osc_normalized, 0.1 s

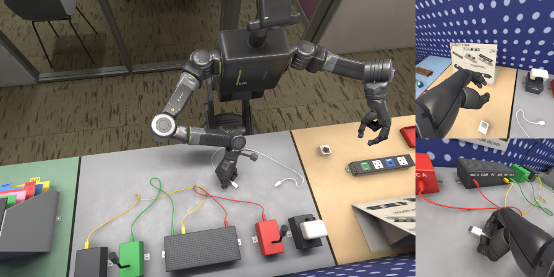R 483 -147 824, 26 22 -94, 66 -76 1, 8, tips 18 31 106, 18 63 108, 6 44 74, -10 40 66, -22 39 60. L 457 300 1135, 28 -33 -90, -77 -64 0, 23, tips 17 -47 122, 21 -85 126, 3 -85 125, -9 -33 67, -19 -34 60. Base. Camera 747 -310 1851, -44 8 -90, 14 99 2

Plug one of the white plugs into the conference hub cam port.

[0.001, -0.001, -0.010, 0.000, 0.000, 0.000, 0.84, 0.000, 0.000, 0.000, 0.000, 0.000, 0.000, 0.000, 0.000, 0.000, 0.000, 0.000, 0.000, 0.000, 0.000, 0.000, 0.000, 0.000, 0.000, 0.000, 0.000, 0.000, 0.52, 0.000, 0.000, 0.000, 0.000, 0.000, 0.000, 0.000, 0.000, 0.000, 0.000, 0.000, 0.000, 0.000, 0.000, 0.000, 0.000, 0.000, 0.000]
